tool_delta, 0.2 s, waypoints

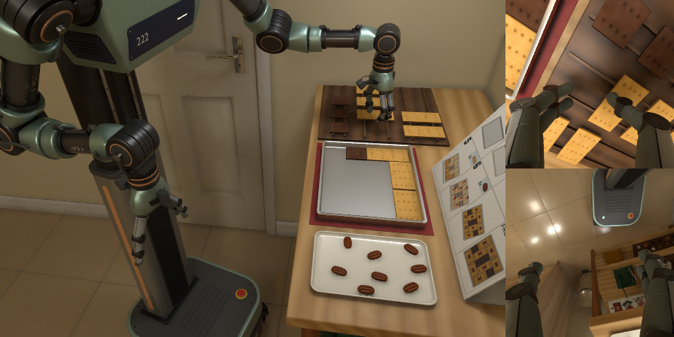R -238 631 583, 0 100 0, 44 0 90, 126, tips 0 -75 146, 12 74 147, -12 74 147. L 342 662 1077, -1 100 0, -34 0 94, 45, tips 0 32 145, 12 -30 146, -12 -30 147. Base. Camera 728, -4 62 78, 100 6 0

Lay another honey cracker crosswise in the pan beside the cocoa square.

R500500500t500500500i500500500m500500500 L479516500500499519501t500501500i500500500m500500500 B500500500
